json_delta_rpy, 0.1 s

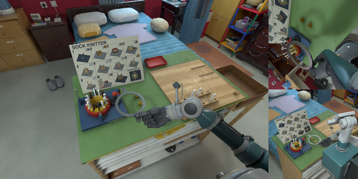R 406 -147 154, 24 97 -4, 28 -11 -95, 0, tips 15 39 124, 16 54 125, 6 45 63, -10 43 56, -22 42 51. Base. Head -20 47. Camera 126 -32 648, 64 -23 -73, -34 -94 0

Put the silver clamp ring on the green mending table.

{"arm": {"position": {"x": -13.2, "y": -14.9, "z": -8.6}}}
